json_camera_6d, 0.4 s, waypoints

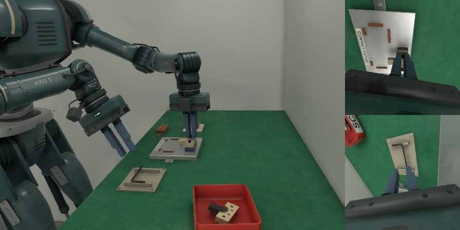R -112 82 797, 53 84 10, -83 49 28, 18. L 56 55 980, 6 97 23, 93 3 -37, 7. Base. Camera 336, -4 -97 -23
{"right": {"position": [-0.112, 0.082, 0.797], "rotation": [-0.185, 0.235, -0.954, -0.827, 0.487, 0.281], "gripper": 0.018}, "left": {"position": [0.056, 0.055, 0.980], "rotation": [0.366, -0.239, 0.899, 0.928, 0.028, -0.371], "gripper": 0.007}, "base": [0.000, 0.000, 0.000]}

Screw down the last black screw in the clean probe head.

{"right": {"position": [-0.112, 0.082, 0.797], "rotation": [-0.185, 0.235, -0.954, -0.827, 0.487, 0.281], "gripper": 0.018}, "left": {"position": [0.057, 0.056, 0.981], "rotation": [0.953, -0.130, 0.274, 0.297, 0.210, -0.932], "gripper": 0.000}, "base": [0.000, 0.000, 0.000]}
